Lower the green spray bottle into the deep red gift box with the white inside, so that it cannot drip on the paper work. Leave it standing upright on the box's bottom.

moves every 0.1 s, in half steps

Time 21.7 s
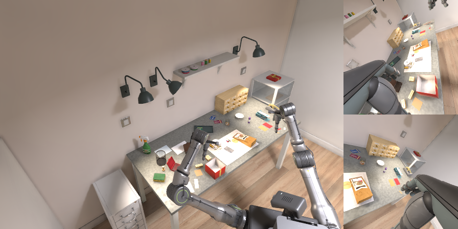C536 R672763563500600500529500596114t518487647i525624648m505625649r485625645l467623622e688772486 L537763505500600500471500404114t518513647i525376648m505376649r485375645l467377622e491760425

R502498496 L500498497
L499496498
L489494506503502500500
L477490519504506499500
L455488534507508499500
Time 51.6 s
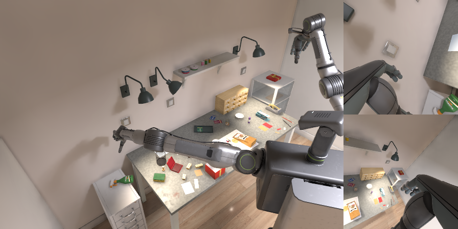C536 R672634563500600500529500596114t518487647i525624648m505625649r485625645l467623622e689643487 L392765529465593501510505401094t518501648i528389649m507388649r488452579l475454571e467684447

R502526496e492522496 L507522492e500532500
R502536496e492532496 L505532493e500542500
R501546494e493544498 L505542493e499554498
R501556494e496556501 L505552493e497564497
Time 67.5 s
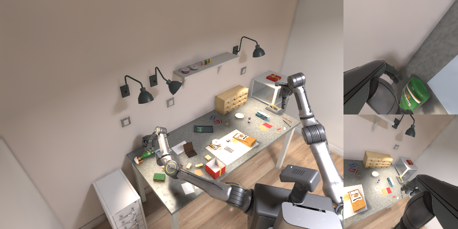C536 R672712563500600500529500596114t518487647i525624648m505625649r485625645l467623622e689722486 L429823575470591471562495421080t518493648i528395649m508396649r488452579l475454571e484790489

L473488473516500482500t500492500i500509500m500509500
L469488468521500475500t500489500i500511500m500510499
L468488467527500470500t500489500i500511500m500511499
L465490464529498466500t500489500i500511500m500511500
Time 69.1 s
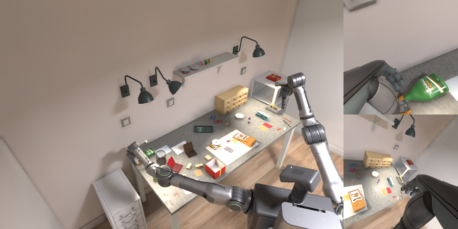C536 R672712563500600500529500596114t518487647i525624648m505625649r485625645l467623622e689722486 L413823561522596517561500421035t518470647i528418649m507418649r488452578l474454570e471775466

hold
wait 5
L507512499
L510526502
L514542504
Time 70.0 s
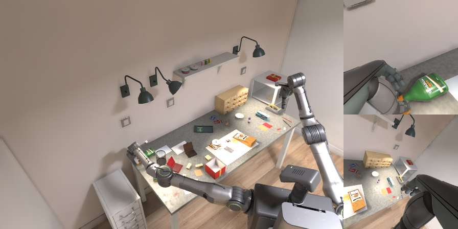C536 R672712563500600500529500596114t518487647i525624648m505625649r485625645l467623622e689722487 L413825561522596517561500421036t518471647i528418649m507418649r488452578l475454571e471776466

L514548504
L514544504
L513534503501498502500
L508520501
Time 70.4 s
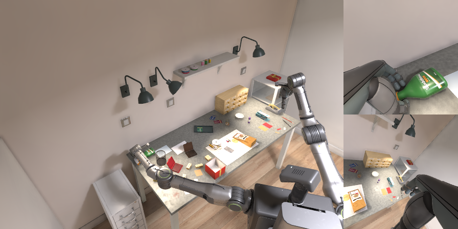C536 R672712563500600500529500596114t518487647i525624648m505625649r485625645l467623622e689722487 L415833563522596516561499421036t518471647i528418649m507418649r488452578l475454571e471781466

L506508498
hold
hold
hold
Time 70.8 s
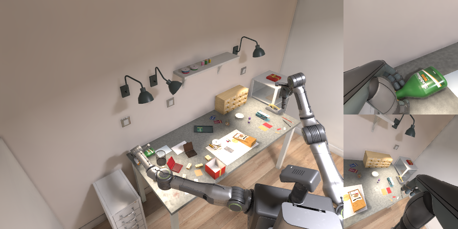C536 R672712563500600500529500596114t518487647i525624648m505625649r485625645l467623622e689722487 L416834563521596517562500421036t518471647i528418649m507417649r488452578l475454571e471781465

Lt500499501i500502500m500501501
Lt500496501i500506500m500505501
Lm500505500
Lt500494500i500506500m500506500
Lt500494500i500506500m500506500
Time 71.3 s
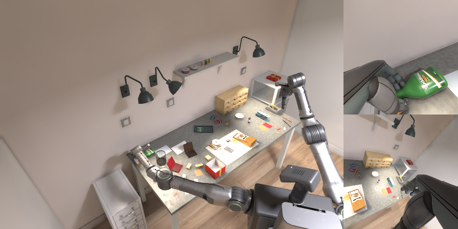C536 R672712563500600500529500596114t518487647i525624648m505625649r485625645l467623622e689722486 L416834563521596517562500421026t518467648i528423650m508422649r488452578l475454571e471781465

Lt500495500i500501500m500505500
Lt500500499m500505500
Lm500506500
Lt500497499i500503499m500501500
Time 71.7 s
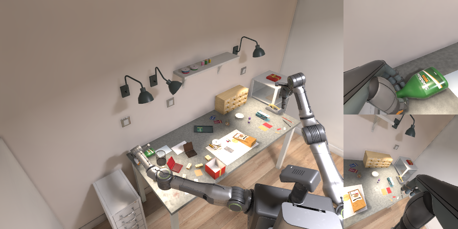C536 R672712563500600500529500596114t518487647i525624648m505625649r485625645l467623622e689722487 L416834563521596517562500421022t518466648i528424650m508428649r488452578l475454571e471781465

Lt501480495i499510497m499506497r500500498l500500498
Lt503465488i498517495m499512494r500500496l500500497
Lt504461484i497519493m499516492l501500497
Lt504467487i497517494m499514493r500500496l501499497
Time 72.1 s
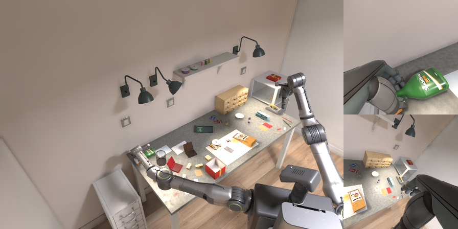C536 R672712563500600500529500596114t518487647i525624648m505625649r485625645l467623622e689722486 L416834563522596517562500421017t518462648i529425649m508428649r488452575l475454568e471781465

Lt504469488r500500497l501499497
Lt504470489i497516495m499513494r500500497l501499497
Lr500499497l500499497
Lr500499497
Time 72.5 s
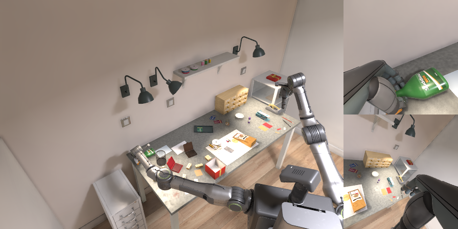C536 R672712563500600500529500596114t518487647i525624648m505625649r485625645l467623622e689722486 L416834563522596517562500421017t517462648i528426649m507428649r488452572l475453565e471781465

Lr500499497l500500497
hold
L503494497498500501500r500499497l500499498
L504488499495500507500
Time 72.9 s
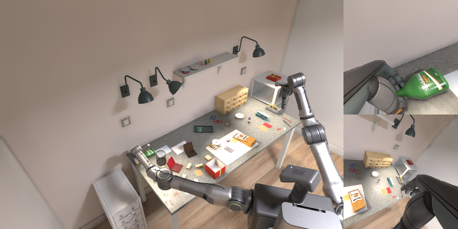C536 R672712563500600500529500596114t518487647i525624648m505625649r485625645l467623622e689722486 L416834563522596517562500421017t517462648i527426649m508428649r488451569l475452562e471781465

L507480499490500513500
L511470501485500520500r499498499l500499499
L515462503482500525500
L519454508478500530500t505466486i498518493m499516492
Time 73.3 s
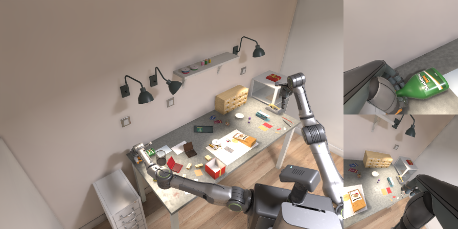C536 R672712563500600500529500596114t518487647i525624648m505625649r485625645l467623622e689722486 L416832563513599510562499421017t517462648i527426649m508428649r488449567l474450561e471778465

L522448511474502534500t506463483i498520492m499518491
L523446512472502538500t506459481i497522491m499519490
L525448515472500538500m498519490
L528450516472500538500
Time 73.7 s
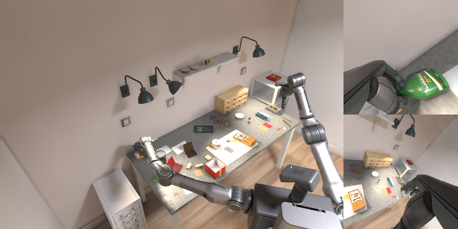C536 R672712563500600500529500596114t518487647i525624648m505625649r485625645l467623622e689722487 L419824565494600495561500421016t518461648i527426649m509429649r488449567l474450560e472776469

L529452517472500538500
L531454519472500538500
L533458522472500538500
L536462522472500538500
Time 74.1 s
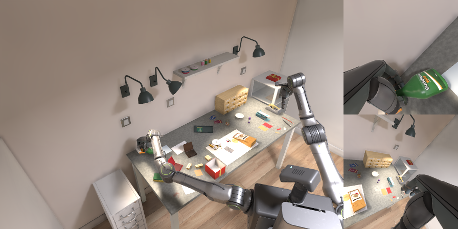C536 R672712563500600500529500596114t518487647i525624648m505625649r485625645l467623622e689722486 L422818568476595481561500421016t518461648i526426649m506429648r488449567l474450560e476781477

L539464525470500540500
L540468524470500540500
L543470527470500540500
L543474527471500537500
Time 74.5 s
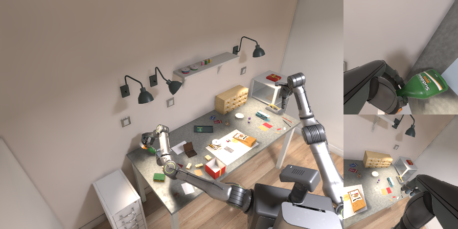C536 R672712563500600500529500596114t518487647i525624648m505625649r485625645l467623622e689722487 L427813572454582465562501421016t518461648i526426649m506429648r488449567l474450560e483789488

L544476529471500537500
L544480529471500537500
L544484529470500540500
L544486529470500540500t504461482m500517491
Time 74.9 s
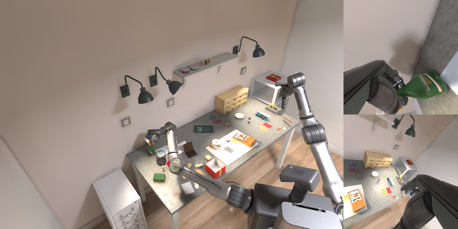C536 R672712563500600500529500596114t518487647i525624648m505625649r485625645l467623622e689722487 L433809576440564453561500421014t519460647i526426649m506430648r488449567l474450560e493796500

L544490529470500540500
L544492529470500540500
L544494529472500538500
L541496526474500534500t502461482
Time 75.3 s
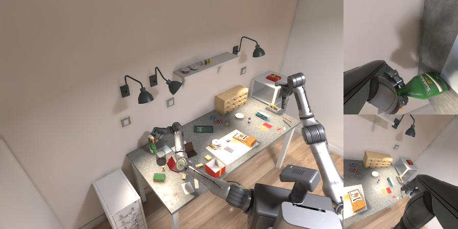C536 R672712563500600500529500596114t518487647i525624648m505625649r485625645l467623622e689722487 L439808581428542444562500421014t519460647i526426649m507430648r488449567l474450560e505803509

L536498522477500532500
L529498517480500526500
L522498511487500518500
hold
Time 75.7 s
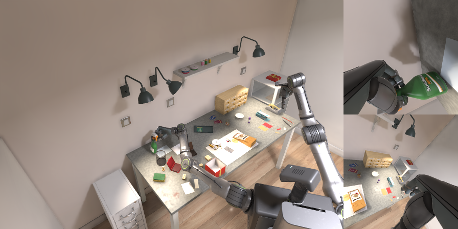C536 R672712563500600500529500596114t518487647i525624648m505625649r485625645l467623622e689722486 L443807584424525440562500421014t519460647i526426649m507430648r488449567l474450560e513808514

hold
L502494496498500501500
hold
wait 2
R503494495 L502490496
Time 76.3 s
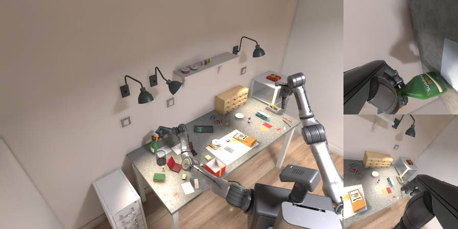C536 R672712563500600500529500596114t518487647i525624648m505625649r485625645l467623622e689722486 L444807585423521440561500421014t519460647i526426649m507430648r488449567l474450560e514808514

R503486495e496486498 L502480496t501462482e507486505
R503474495e496474498 L500468497e507474505
R502460496e496462501 L500456497e507460505
R503450495e496450501 L502446496e507450505
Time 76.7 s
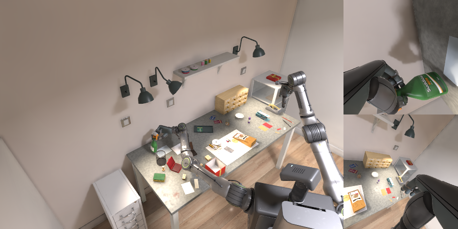C536 R672709563500600500529500596114t518487647i525624648m505625649r485625645l467623622e689718486 L444804585423521440561500421014t518460647i526426649m507430648r488449567l474450560e514805514

R502440496e493438495 L502436496e507442505
R501432494e488424489 L503428497e508438507
R501434494e490428490 L502428496e508438507
R502434493e491430492 L502430496e508438507
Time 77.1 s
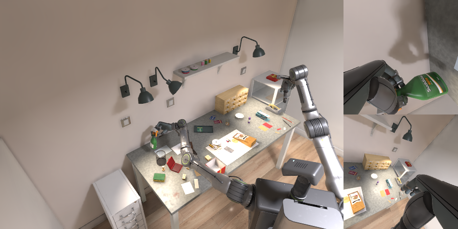C536 R672699563500600500529500596114t518487647i525624648m505625649r485625645l467623622e688708485 L444794585423521440561500421014t518460647i526426649m507430648r488449567l474450560e514796514

R503440495e495438497 L502434496e507440505
R505440496e495438497 L503436497e508442507
R502444496e494444499 L503440497e508442507
R503442495e494442499 L502438496e507442505
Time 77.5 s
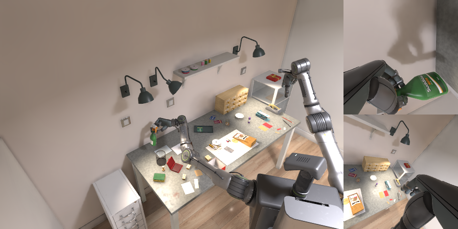C536 R672691563500600500529500596114t518487647i525624648m505625649r485625645l467623622e688698485 L444786585423521440561500421014t518460647i526426649m507430648r488449567l474450560e514787514

R502442493e494440499 L502438496e507442505
R503444495e494442499 L502438496e507442505
R503442495e495438497 L502436496e508442507
R503444495e493442498 L502438496e508442507
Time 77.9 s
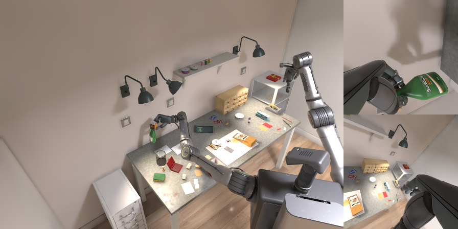C536 R672682563500600500529500596114t518487647i525624648m505625649r485625645l467623622e688689485 L444777585423521440561500421014t518460647i526426649m507430648r488449567l474450560e514778514

R502444496e493442498 L502440496e508444507
R501444494e493442498 L502440496t501462483e508442507
R501442494e493440498 L502438496e508442507
R502442493e493440498 L502436496e508440507
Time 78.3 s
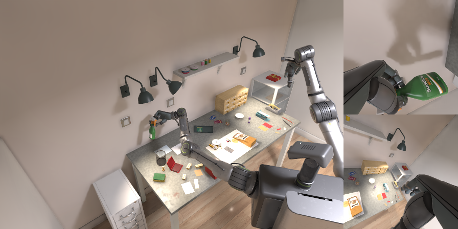C536 R672672563500600500529500596114t518487647i525624648m505625649r485625645l467623622e688680485 L444767585423521440561500421014t517460647i526427649m507430648r488449567l474450560e514769514

R502444493e496444501 L502440496e508442507
R503442495e494442499 L502438496e508442507
R503442495e494440499 L502438496e508440507
R503440495e493436495 L502434496e508440507
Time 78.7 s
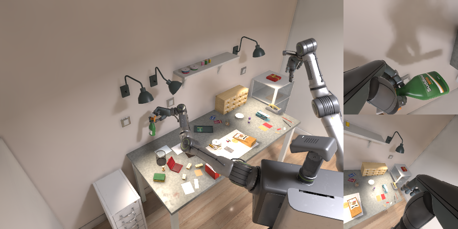C536 R672662563500600500529500596114t518487647i525624648m505625649r485625645l467623622e688671485 L444758585423521440561500421004t515454646i526431648m507433647r488449567l474450560e513760514

R502442493e493438495 L503436497t504468485i499520492m499517492e508442507
R503446495e494444499 L503440495t506476487i499513495m500513494e508444507
R502446493e496446501 L502442493m500513494e507444505
R502450493e497452505 L501446494t506474486i497514495m500513494e508444504
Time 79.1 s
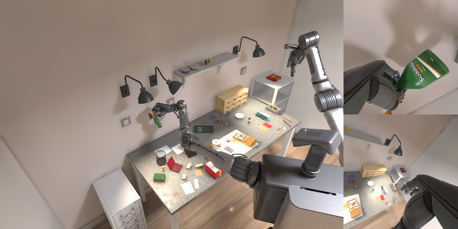C536 R672654563500600500529500596114t518487647i525624648m505625649r485625645l467623622e688662485 L444749585423521440561500421000t518444643i528437646m508437646r488449567l474450560e513751514

R502456493e499460508 L503450497i497515494m498514493e509446505
R503466495e498468507 L503460497t504474486i496516493e509458505
R503478495e497478503 L503472497t504473485i495516493m498515492
L502484496502500499500i496517493
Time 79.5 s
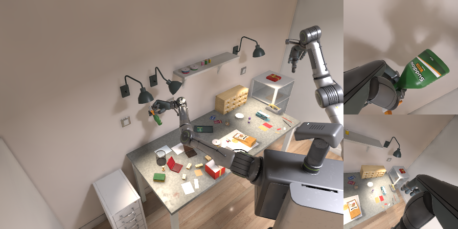C536 R672648563500600500529500596114t518487647i525624648m505625649r485625645l467623622e689657487 L444743585423521440561500421000t518444643i527436647m508438646r488449567l474450560e514744514

hold
Li497518492m496515492
hold
Lt503472485m496515492
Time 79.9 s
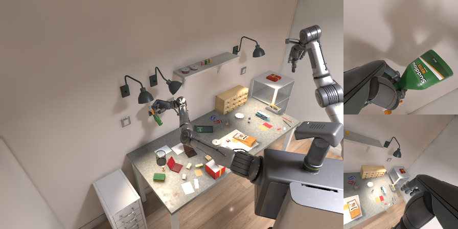C536 R672647563500600500529500596114t518487647i525624648m505625649r485625645l467623622e689657487 L444743585423521440561500421000t520444643i529437647m510438647r488449567l474450560e514744514

hold
L505494493i495518492
L515498490501502502500
L529504485500504503500
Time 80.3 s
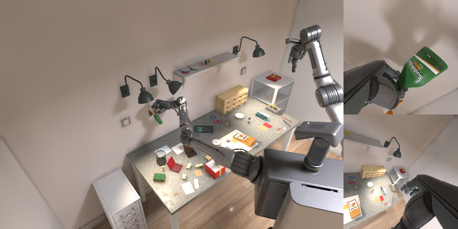C536 R672647563500600500529500596114t518487647i525624648m505625649r485625645l467623622e689657487 L444742585423521440561500421000t519443643i532438647m506440646r488449566l474450560e513744514

L546512478501508507500i492517492
L561516471500510510500
L578522460501512514500i492518491
L593524450501516520500i494520491m500513493
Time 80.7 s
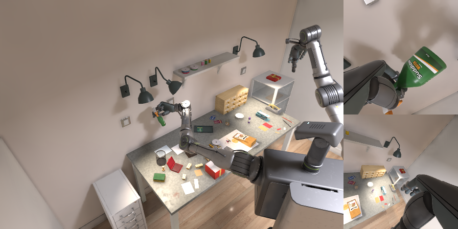C536 R672647563500600500529500596114t518487647i525624648m505625649r485625645l467623622e689657487 L452745582418517445557503418000t518442643i529437647m506440646r488449566l474450560e511753507

L607528439500520526500t505474486
L617530428498524530500
L623532423498526530500i494521490
L625532419497528531500
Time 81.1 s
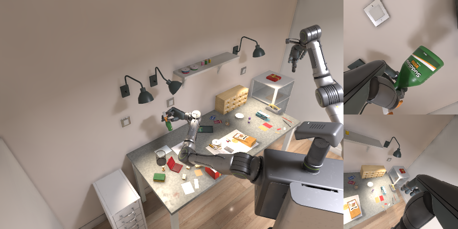C536 R672647563500600500529500596114t518487647i525624648m505625649r485625645l467623622e689657487 L470750573410503456544510411000t518442643i528437648m504442646r488450565l474450560e509770495

L625530419497528528500
L624530421497530525500
L624530421498530517500
L625528422499532511500t506474486
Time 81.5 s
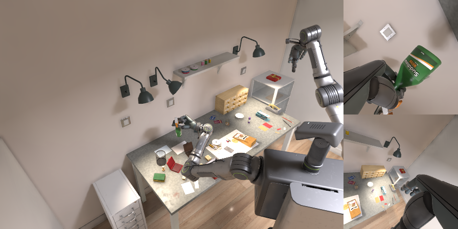C536 R672647563500600500529500596114t518487647i525624648m505625649r485625645l467623622e689657487 L489755562404490473526513404000t516442643i524436648m503442646r488449566l474450560e513788480

L625528422501532504500i498523489
L625526422501534502500
L625528422500536500500i497523488
L625528422500538500500i494523488
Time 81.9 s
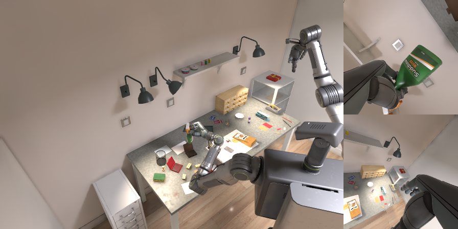C536 R672647563500600500529500596114t518487647i525624648m505625649r485625645l467623622e689657487 L509760551401488492506513401000t518442643i529438647m504443646r488449566l474450560e525804465

L622528422500540500500
L622528422503542500500
L618526423503544500500
L614526428503546500500
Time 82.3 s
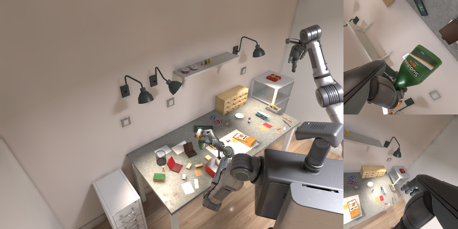C536 R672647563500600500529500596114t518487647i525624648m505625649r485625645l467623622e689657486 L528765541402488515483513402000t517442643i528438647m504442646r488449566l474450560e545817443

L604524434501546502500
L595524439500548500500
L584524445500548500500
L573524451502548499500t504474486i495523487
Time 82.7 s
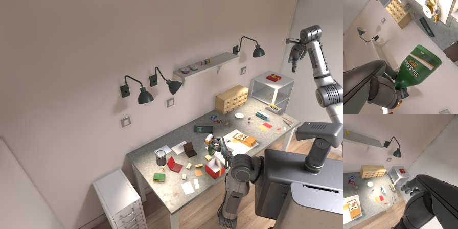C536 R672647563500600500529500596114t518487647i525624648m505625649r485625645l467623622e688656486 L544770532409488540459513410000t517442643i528438647m504442646r488449566l474450560e563821418

L562526455503548500500
R502498496 L550528460503548500500
L538530467503548500500
L527530473502546499500
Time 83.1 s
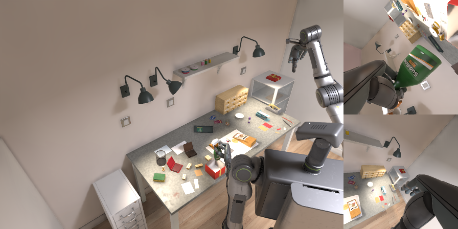C536 R672647563500600500529500596114t518487647i525624648m505625649r485625645l467623622e688656486 L554775527422487561437514423000t516442643i526437647m504442646r488449566l474450560e563818399

L516530479502540499500
L510528484500534497500
L504522489499528498500
L502516493499522498500
